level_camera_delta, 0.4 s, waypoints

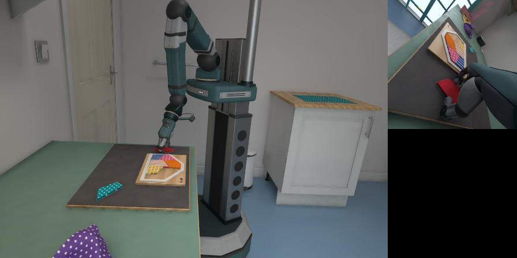R -112 426 1045, -17 98 6, -29 1 -96, 23, tips 17 20 107, 18 72 108, 6 44 63. Base. Camera 434, 1 29 96, 100 -5 0

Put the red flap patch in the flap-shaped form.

R499485499501494504485t501515495i502485494m500500500 B500500500
